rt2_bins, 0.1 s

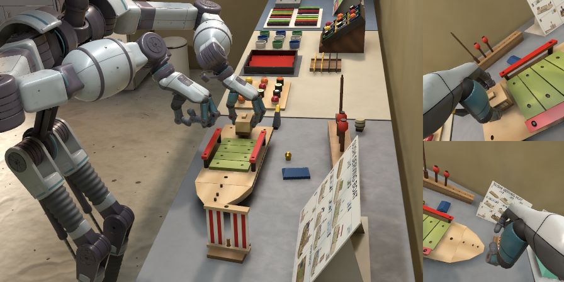R 585 -225 286, 2 0 -100, 100 -8 2, 16, tips 24 32 133, 26 84 135, 9 54 93. L 597 192 117, 0 0 -100, -100 -9 0, 46, tips 21 -21 153, 34 -88 154, 9 -87 154. Base. Camera 1179 -1624 1000, -33 83 -45, 94 34 -6

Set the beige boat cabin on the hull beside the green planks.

0 128 128 128 128 128 128 221 128 128 128 128 128 128 128 128 128 128 128 127 128 128 126 187 128 128 128 128 128 128 128 128 128 128 128 128
